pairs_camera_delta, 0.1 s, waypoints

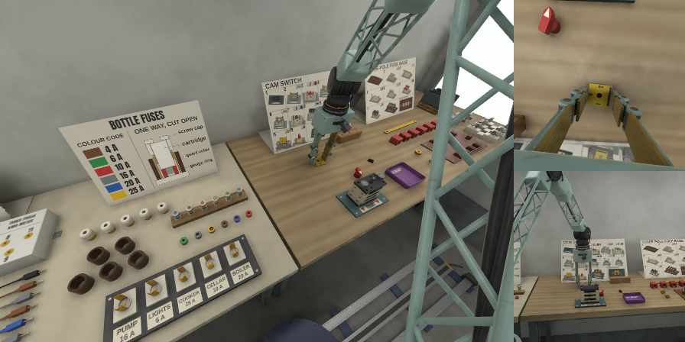R 284 -60 853, 0 69 72, -94 24 -23, 51. Base. Camera 602, 0 -69 -72

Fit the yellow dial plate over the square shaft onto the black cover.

position x=+2 y=-2 z=-5 rotation rx=+0.1 ry=-0.7 rz=-0.5 grip=-6 | base forward=+0 left=+0 turn_left=+0.0
